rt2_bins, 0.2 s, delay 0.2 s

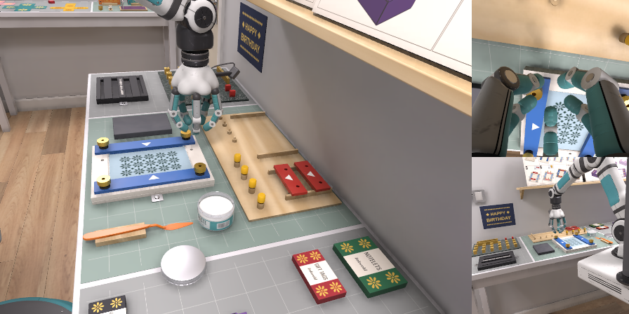R 598 -21 70, 0 0 -100, -89 -46 0, 37, tips 0 -26 147, 26 -8 146, 15 22 147, -15 22 147, -25 -8 147. Base. Camera 230 -668 462, 51 66 -55, 81 -58 6

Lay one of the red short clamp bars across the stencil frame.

0 128 128 128 128 128 128 135 128 108 133 154 119 134 140 144 132 117 144 133 105 121 133 128 128 128
